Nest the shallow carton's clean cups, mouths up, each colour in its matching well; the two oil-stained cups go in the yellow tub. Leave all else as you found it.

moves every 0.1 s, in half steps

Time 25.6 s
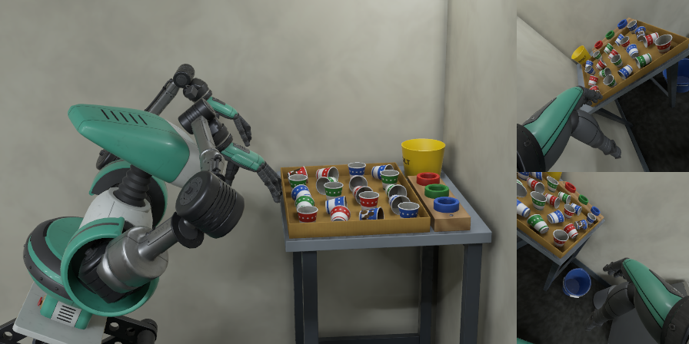C518 R492645643500600500600500508096t515488623i521606624m504606625r487607622l472604602e476617558 L473647756499600501400499491096t515512623i521394624m504394625r487393622l472396602e392660764

hold
R498494500 L498494500
R496484498e504496504 L496486500e506496503
R496472498500500498500e504486504 L496474498500500498500e507486505
R496462500e498472502 L496460498e502470504
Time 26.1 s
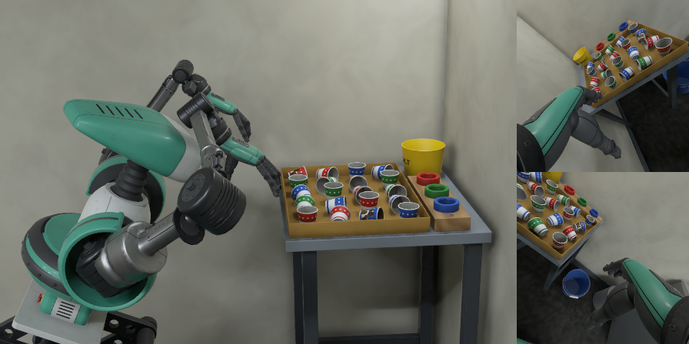C518 R492641643501600500600499508096t515488623i521606624m504606625r487607622l472604602e477616559 L472643756500600500400500491096t515512623i521394624m504394625r487393622l472396602e393659765

R494456501500500498500e492464501 L496454498e498458502
R496448500e490462503 L498448500e504454504
R500450500e490462501 L500450500500500500500e506456503
R500456500e490462499 L500454500e498458502
R498458500e488460497 L498458500e492454501
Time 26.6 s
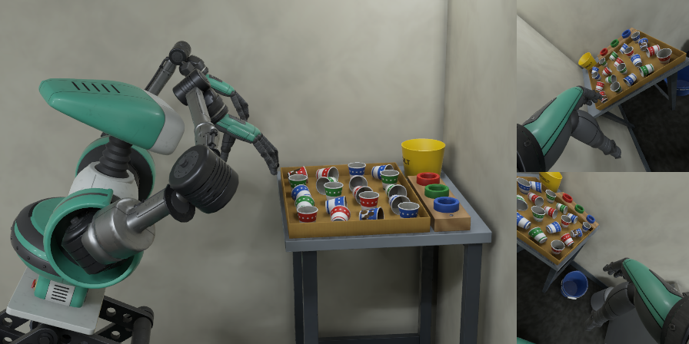C518 R491628643501600500600499508096t515488623i521606624m504606625r487607622l472604602e474606559 L472630756501600500400501491096t515512623i521394624m504394625r487393622l472396602e394647766

R498460500e488462497 L498462500e490456499
R500466500e490466497 L500468500e490460499
R502468500e490466497 L502468500e490460499
R502464500e487462495 L500464498e490458499
R500462500e487460495 L500462498e490456499
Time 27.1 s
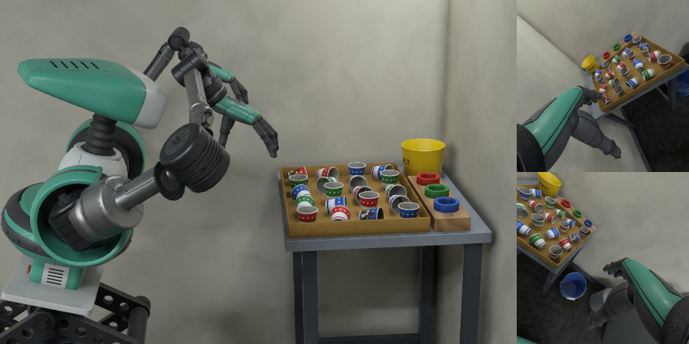C518 R491619643501600500600499508096t515488623i521606624m504606625r487607622l472604602e471596559 L472621756500600500400500491096t515512623i521394624m504394625r487393622l472396602e392635765

R498460500e488458497 L500458500e490452499
R500458500e486456497 L500456500e488448499
R500458500e486458497 L500456500e492448499
R500460500e488462497 L502460500e494454499
R502462500e488462497 L502462500e492456499
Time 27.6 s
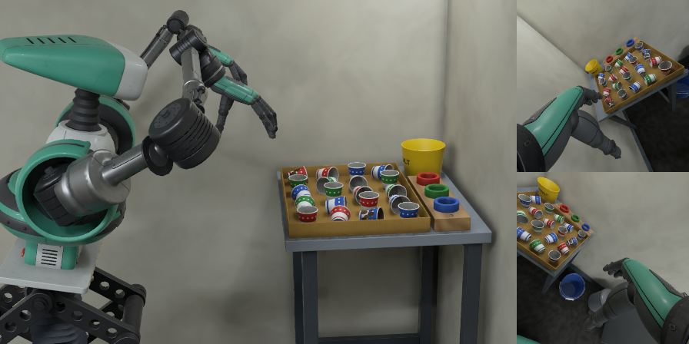C518 R491608643502600500600498508096t515488623i521606624m504606625r487607622l472604602e467584559 L472610756500600500400501491096t515512623i521394624m504394625r487393622l472396602e390622765

R502462500e488462497 L500462500e492456499
R500464500e490464497 L500464500e492456499
R500462500e490462499 L500462500e492452499
R502458500e488458499 L502458500e492450499
R502460500500500502500e488460499 L502458500e494450499
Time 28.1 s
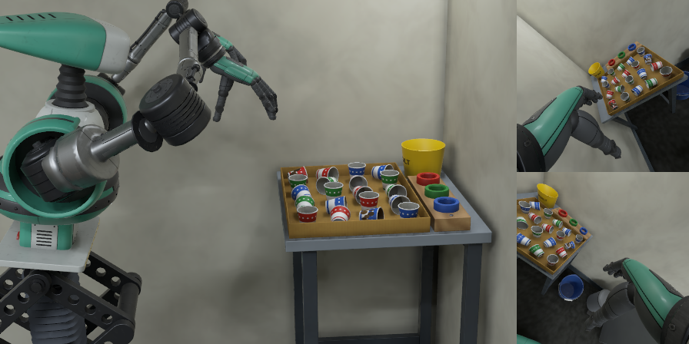C518 R491597643501600500600499508096t515488623i521606624m504606625r487607622l472604602e464574559 L472599756501600500400501491096t515512623i521394624m504394625r487393622l472396602e387610765

R502464502e490464499 L502462500e496454500
R502468502e494470499 L502468500500500502500e496460498
R502470500e494468499 L502472500e494462499
R502478500e494472497 L502478500e492468499
R500490500e498488498 L500490500e496484498
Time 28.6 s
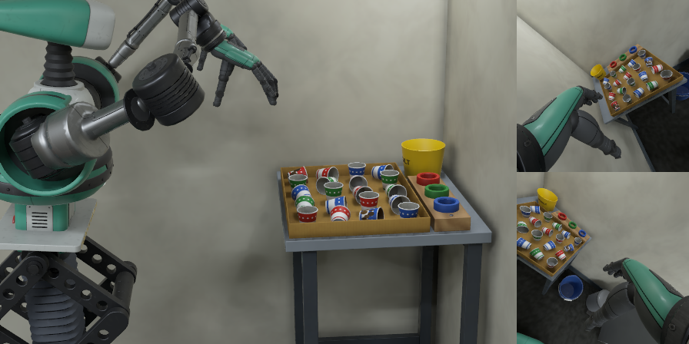C518 R492590643501600500600499508096t515488623i521606624m504606625r487607622l472604602e462565559 L472592756500600501400500492096t515512623i521394624m504394625r487393622l472396602e386598765

R500498500 Le502498500
R502500500
hold
hold
hold
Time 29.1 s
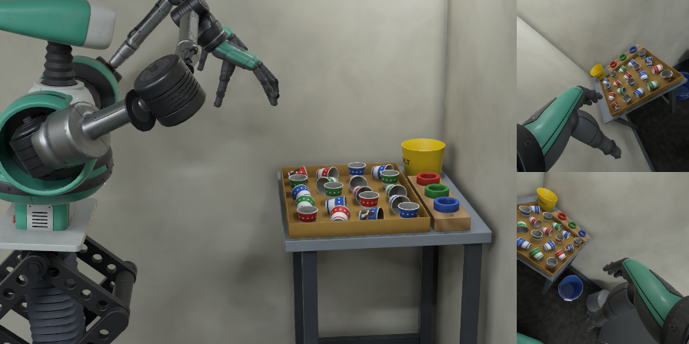C518 R492591643501600500600499508096t515488623i521606624m504606625r487607622l472604602e462566559 L473592756500600500400500491096t515512623i521394624m504394625r487393622l472396602e386599765

B501501499
L500498500 B506502494
B513505486
R506500501500500502500 B520508478
B526511471
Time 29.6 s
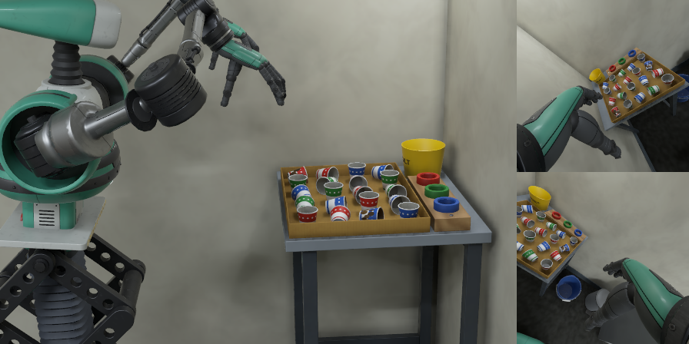C518 R498590641500600500600500503096t515488623i521606624m504606625r487607622l472604602e464565558 L484592754500600501400500496096t515512623i521394624m504394625r487393622l472396602e395599767

B532513466
B536514461
B539515458
B541516456
B542516455
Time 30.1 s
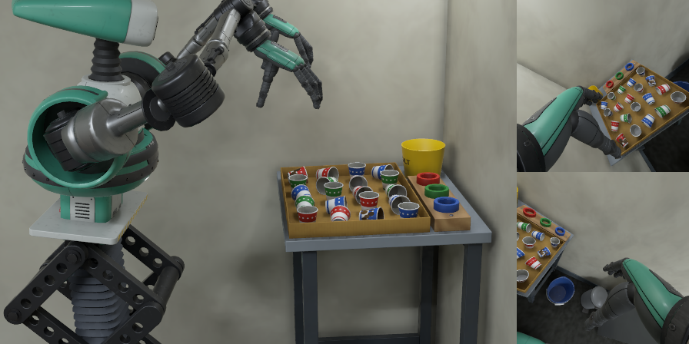C518 R517590633500600500599500488096t515488623i521606624m504606625r487607622l472604602e471566556 L520592747500600501401500511096t515512623i521394624m504394625r487393622l472396602e433599773

B541515456
B538514459
B534514463
B529512468
B523510474
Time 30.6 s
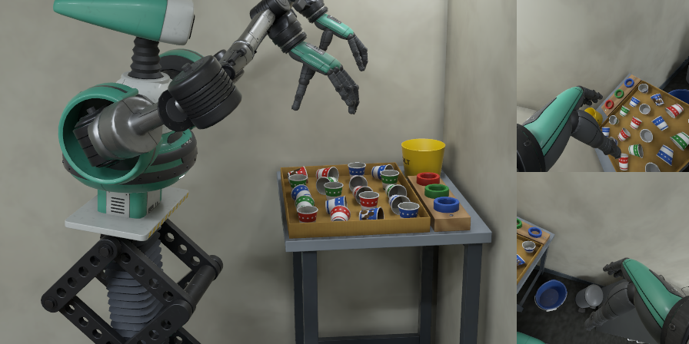C518 R534591622500600500597500475096t515488623i521606624m504606625r487607622l472604602e477565553 L553593735500600501403499525096t515512623i521394624m504394625r487393622l472396602e471598772

B517507481
B510504489
hold
hold
hold
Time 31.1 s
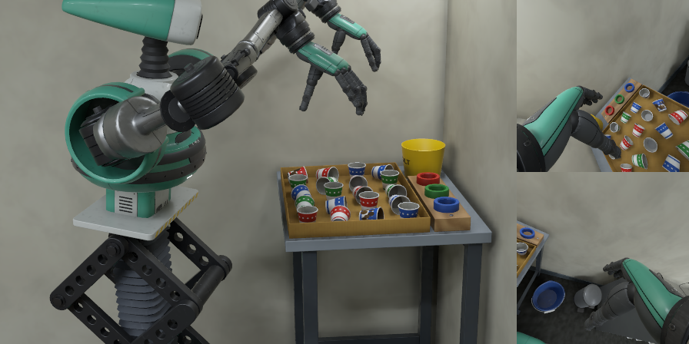C518 R536590620500600500596500472096t515488623i521606624m504606625r487607622l472604602e479565552 L558592732500600501404500527096t515512623i521394624m504394625r487393622l472396602e480598771

hold
hold
hold
hold
hold
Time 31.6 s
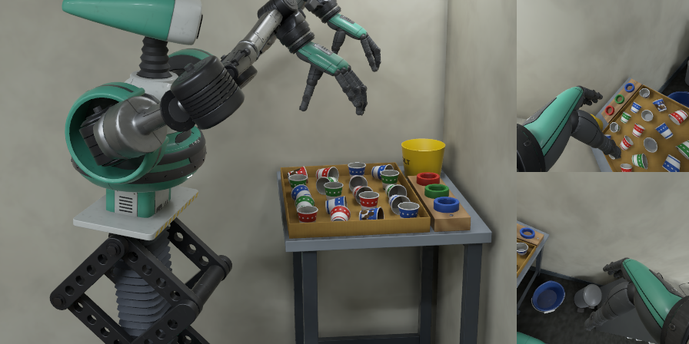C518 R537590620500600500596500472096t515488623i521606624m504606625r487607622l472604602e479565552 L558592732500600501404500527096t515512623i521394624m504394625r487393622l472396602e480599771

hold
Li499500500m500504500
Li498500500m500524497r500516501l500505502
Li496500500m501550480r500543492l502529507
Li495500500m502554456r502562465l506558491
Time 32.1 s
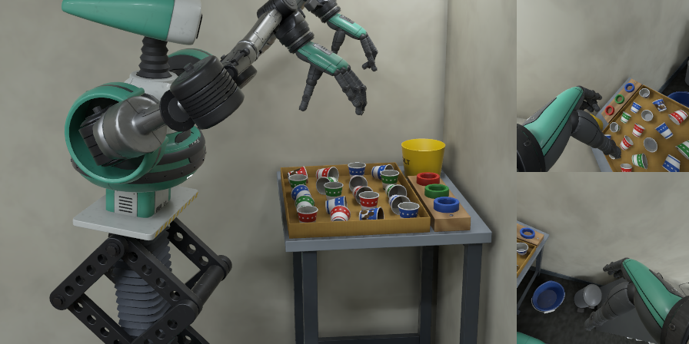C518 R536590620500600500596500472096t515488623i521606624m504606625r487607622l472604602e479565552 L558592732500600501404500527083t515512623i518395624m505434614r487426618l473415608e480599771

Lm502534457r503547448l507558463
Lm501512474l505532455
Ll501507470
Lm500501495l500499487
L500500500t500499500i500502500r500500495
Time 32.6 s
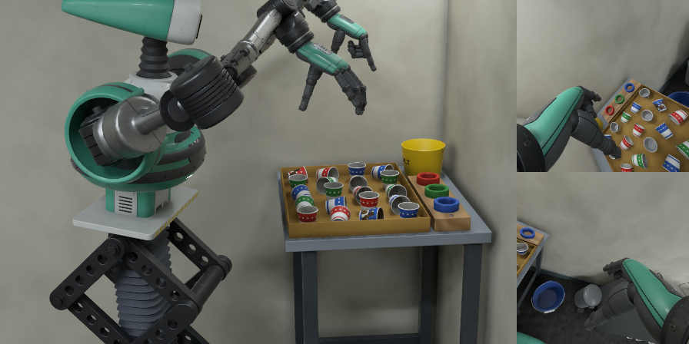C518 R536590620500600500596500472096t515488623i521606624m504606625r487607622l472604602e479565552 L558592732500600501404500527071t515512623i515397624m506456576r490460570l479461562e480599771

L500514504502498500500t500493501i500507501l500500497
L503532508506496497500t500488501i500512500
L503552512510494495500t500485501i500508499
L504566516514492495500t500487500
L506580519516490494500t500494500i500502499
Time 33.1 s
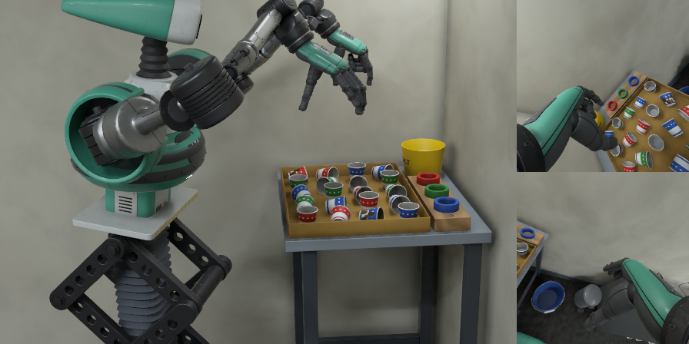C518 R536590620500600500596500472096t515488623i521606624m504606625r487607622l472604602e479565552 L559604736503600509403501522046t515495624i515410625m506456575r490460566l478461560e478606771

L508590521517490494500t500497500i500502500
L508598523519488494500t500489500i500513500m500500498r500499499l500499498
L509604525521486492500t500499500i500502500m500500499r500499500l501500500e453550495
L507608525521486492500t500490500i500510500m500500499r500500499l501500499
L507608525521488492500t500503500i500497500m500500501r500500501l500500501
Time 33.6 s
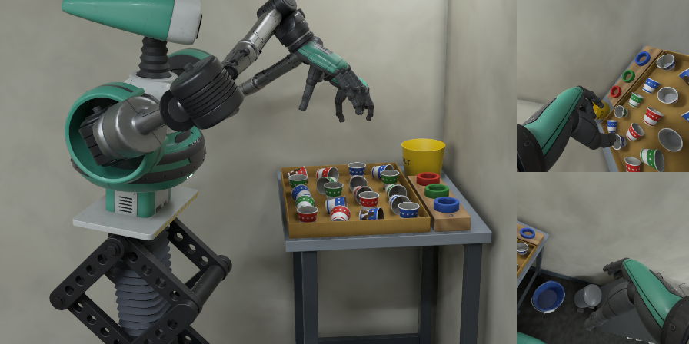C518 R536590620500600500596500472096t515488623i521606624m504606625r487607622l472604602e479565552 L561631743507596527401504512034t515487624i515420625m506456573r490460565l479461559e468620770

L509608525521488492500
L509608525521486492500
L509604525519486492500
L509598525519488492500e480506498
L508590523517490492500e490502499
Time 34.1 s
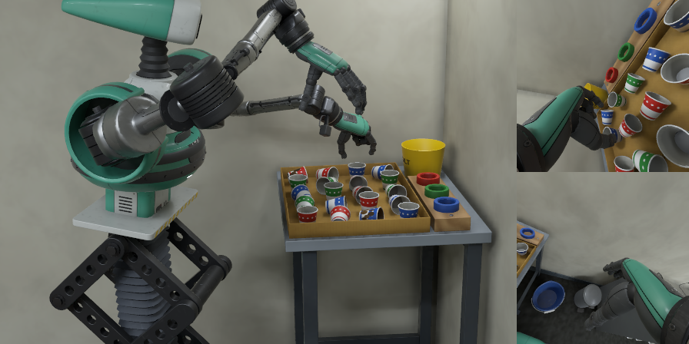C518 R536590620500600500596500472096t515488623i521606624m504606625r487607622l472604602e479565552 L563658750510589545401510502040t515491624i515416625m506456574r490460566l478461560e460626768

L506580519515490492500e498504498
L506564516514492495500
L505548512512494495500
L503528508
hold
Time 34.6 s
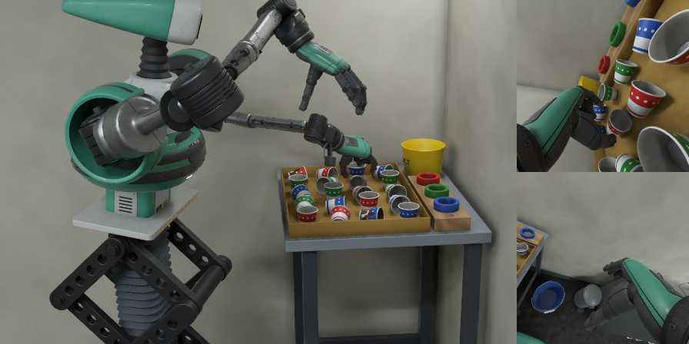C518 R536590620500600500596500472096t515488623i521606624m504606625r487607622l472604602e479566552 L564672754511584553401514498040t515491624i515416625m506456574r490460566l478461560e460627767

hold
hold
L500500500
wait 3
L496510498
L494522499
L498530500
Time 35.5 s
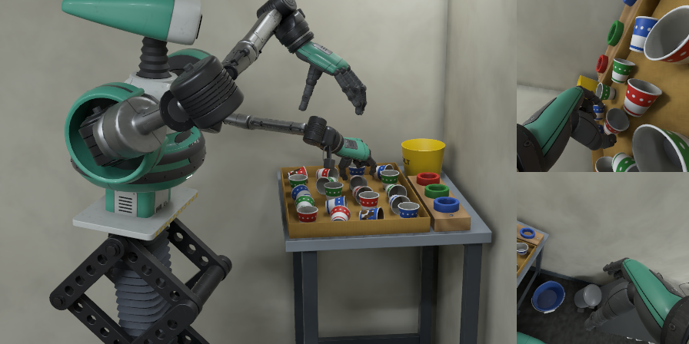C518 R536590620500600500596500472096t515488623i521606624m504606625r487607622l472604602e479566552 L564674753511584553401514498040t515491624i515416625m506456574r490460566l478461560e459628767

L502530500t500497500i500503500
R500500500 L502524500t500491500i500509500
L502516500t500497500i500502500
L500508500t500494500i500505500m500500498r500500498l501500498
Lt500498500i500503500m500501500r500501500l501500500
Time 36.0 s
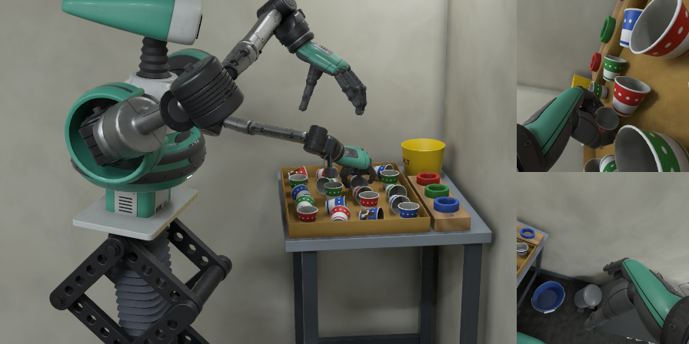C518 R536590620500600500596500472096t515488623i521606624m504606625r487607622l472604602e479566552 L564680753511584553401514498032t515485624i515421625m506456574r490459566l479461559e460630766

Lt500497500i500505500m500500501
Lt500500499i500501500m500500501r500500501l500500501
Lt500495499i500504499m500500499r500499499l500500499
Li500505499m500500497r500500497l500500497
L502498500498498500500t500494500m500500497
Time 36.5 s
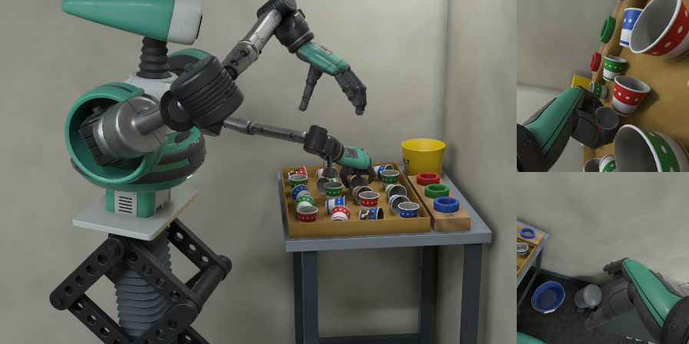C518 R536590620500600500596500472096t515488623i521606624m504606625r487607622l472604602e479566552 L564680753511584553401514498028t515484624i515424625m506457573r490460565l479461558e460630766

L506488501490496499500i500505500m500500497r500500497l500500497
L510474501481496496500t500494500m500500497r500500497e496496502
L514462501473494493500i501506500m500500497l500499498
L520456500467492491500t500494499m500500497r500499498l500499498
L524452502463490492500
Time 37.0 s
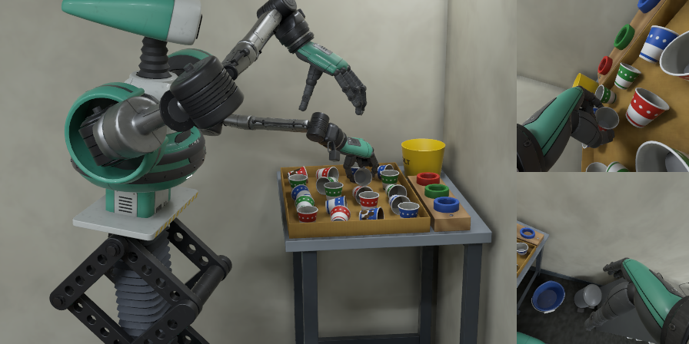C518 R536590620500600500596500472096t515488623i521606624m504606625r487607622l472604602e479566552 L567673753512592537402517490027t515482624i515425625m506457568r491460561l479460555e459630766

L528450501463490492500
L534450500463490490500i500506499m500499499r499499499
L540450500463490490500
L544456499461490490500
L548462499463490490500e534494498
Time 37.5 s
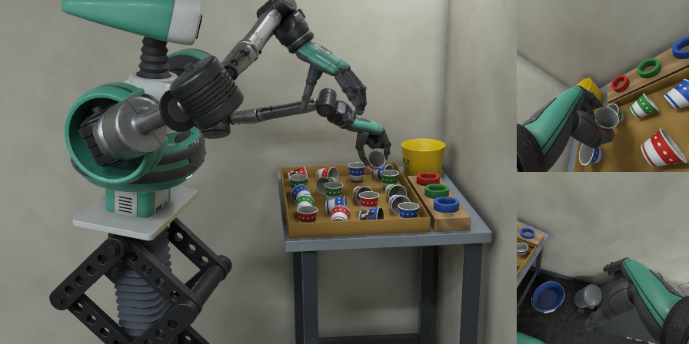C518 R536590620500600500596500472096t515488623i521606624m504606625r487607622l472604602e479566552 L577661752518598505405519474026t515482624i515426625m506456566r490459559l478460554e464632765

L550472499463490492500
L552480499463490492500
L556488498463490490500
L558492496463490490500
L556498498463490490500
